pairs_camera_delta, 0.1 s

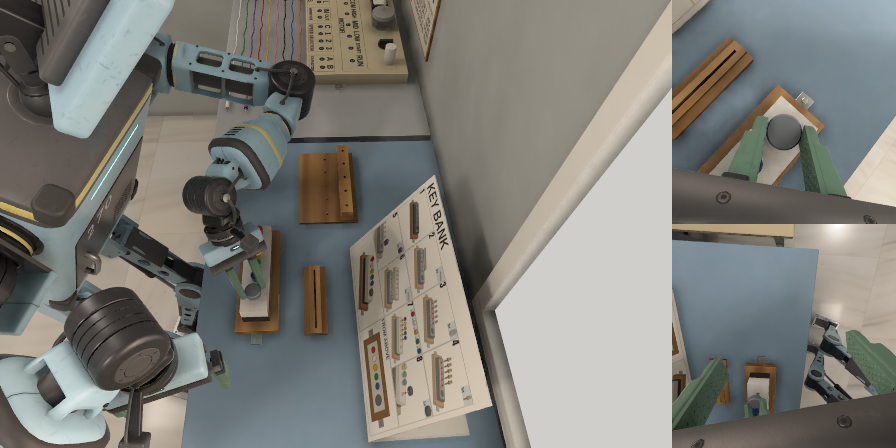R -206 223 586, -2 57 82, -94 26 -20, 110. L -168 125 886, 25 84 49, -84 44 -31, 31. Base. Camera 920, 2 -56 -83

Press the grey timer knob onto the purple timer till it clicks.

R: position x=+0 y=+0 z=+0 | L: position x=+0 y=+0 z=+1 grip=-31 | base forward=+0 left=+0 turn_left=+0.0
